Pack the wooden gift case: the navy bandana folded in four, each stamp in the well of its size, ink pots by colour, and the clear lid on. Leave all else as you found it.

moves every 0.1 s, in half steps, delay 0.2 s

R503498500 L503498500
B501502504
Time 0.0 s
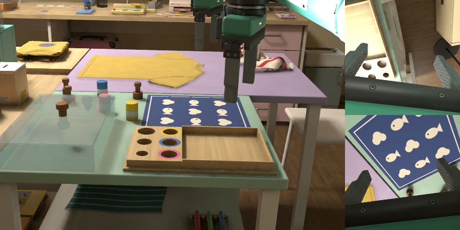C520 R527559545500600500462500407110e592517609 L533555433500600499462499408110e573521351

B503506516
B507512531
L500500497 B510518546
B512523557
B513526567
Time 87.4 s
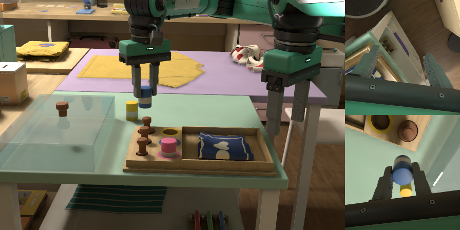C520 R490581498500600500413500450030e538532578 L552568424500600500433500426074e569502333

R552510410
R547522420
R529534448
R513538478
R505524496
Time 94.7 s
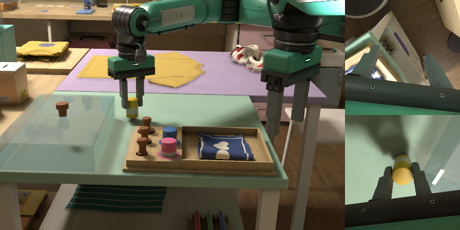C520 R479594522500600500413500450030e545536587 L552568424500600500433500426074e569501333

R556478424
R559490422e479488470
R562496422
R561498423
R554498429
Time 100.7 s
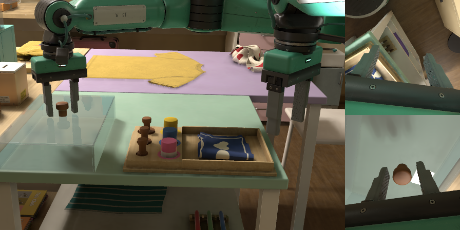C520 R442588487500600500413500450045e523534534 L552568424500600500433500426074e569502333

R501498502
hold
hold
R503478500
R503456500
R503424500
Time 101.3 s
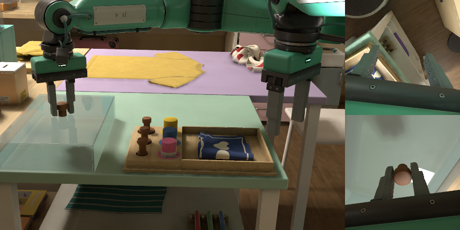C520 R442588487500600500413500450027e523534534 L552568424500600500433500426074e569502333

R510408499498498501500
R536416495498482501500
R566444490500464500500
R589472486500450500500
R600490484500442500500
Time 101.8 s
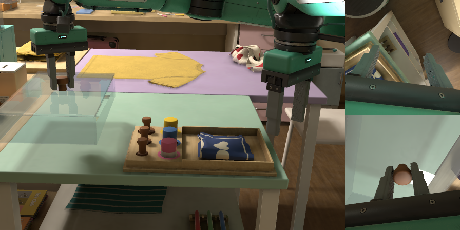C520 R445571486499600500416499446027e524526536 L552568424500600500433500426074e569502333

R605500483500440497500
R605500483500442497500
R606500482499442498500
R606500482499440498500
R606500482500440497500
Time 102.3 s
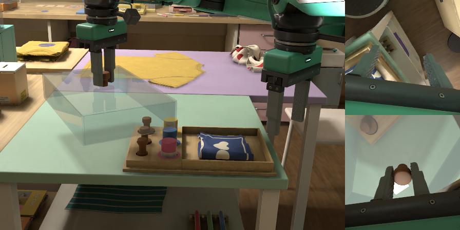C520 R470568482499600500453500412027e528525554 L552568424500600500433500426074e569502333

R605500480502440499500
R605500480500440500500e508498522
R606500482499442498500
R602500483499444498500
R596500482500446497500
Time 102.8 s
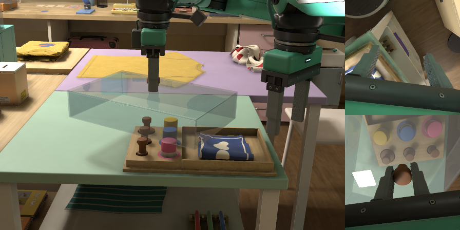C520 R497569477499600500506500400027e531526563 L552568424500600500433500426074e569501333

R576498487500456497500
R556500491500470500500
R529500496500486500500
R511498498
hold
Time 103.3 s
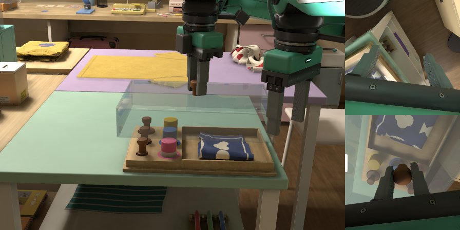C520 R518570474500600500547500412027e531526564 L552568424500600500433500426074e569501333

hold
R500514500500498500500
R498532501
R500544503
R501544502
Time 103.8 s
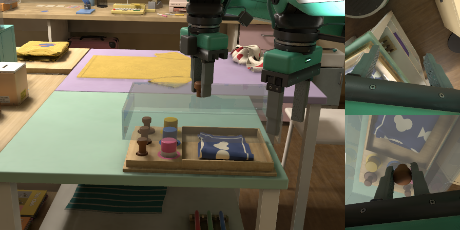C520 R519571473500600500549500413027e531527564 L552568424500600500433500426074e569501333

R503538500
R501528502
R501524502
R503522500e499508496
R503514500e499504496
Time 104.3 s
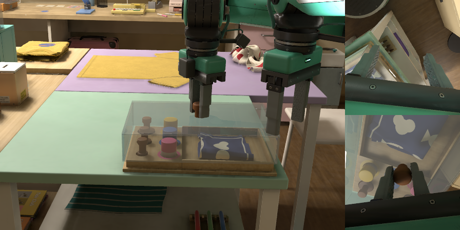C520 R519582473500600500549500413027e531533565 L552568424500600500433500426074e569501333

R502504499e499504498
Re499504498
hold
hold
R501500502
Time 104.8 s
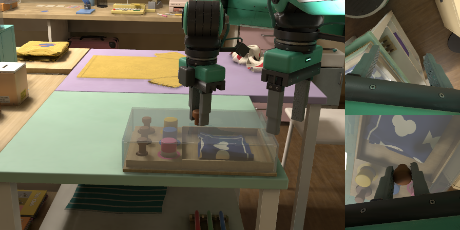C520 R519586473500600500549500413027e531535565 L552568424500600500433500426074e569501333

R501496502
hold
hold
hold
R502498499500500500523
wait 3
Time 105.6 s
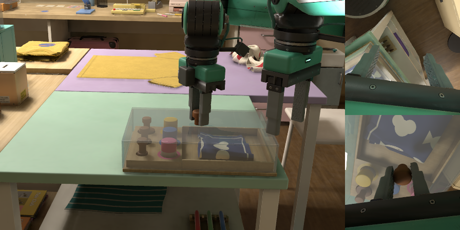C520 R519586473500600500549500413028e531535565 L552568424500600500433500426074e569501333

R501498502500500500520
R501486502
R503468503
R508442506
R516422512
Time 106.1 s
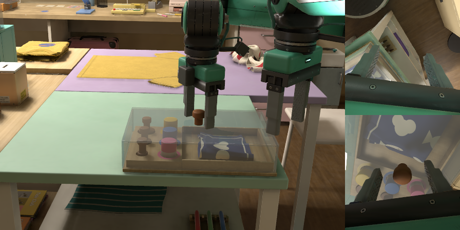C520 R519585473500600500549500413070e531534564 L552568424500600500433500426074e569501333

R529416525
R543424540
R553430549
R556432552e531464545
R555434551
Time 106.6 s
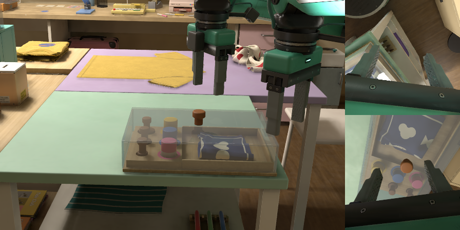C520 R524567478500600500549500413070e534526569 L552568424500600500433500426074e569501333

R553436549
R544450538
R532464528
R517480514
R507492505
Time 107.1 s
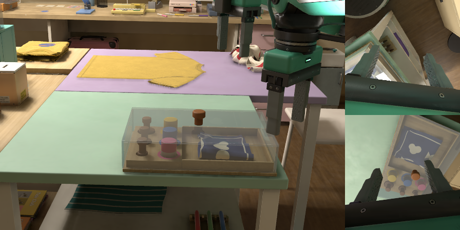C520 R538551491499600500549500413070e542518580 L552568424500600500433500426074e569501333

hold
hold
hold
hold
hold
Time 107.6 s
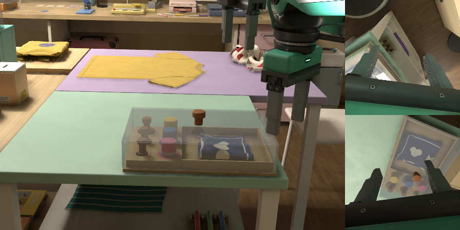C520 R540548493500600500549500413070e543517582 L552568424500600500433500426074e569501333

hold
hold
hold
hold
hold
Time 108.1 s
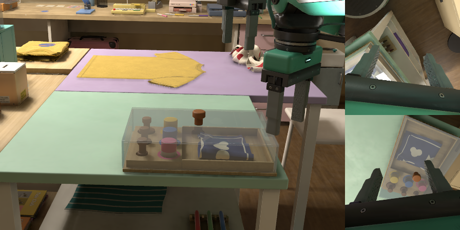C520 R540548493500600500549500413070e543517582 L552568424500600500433500426074e569501333

done
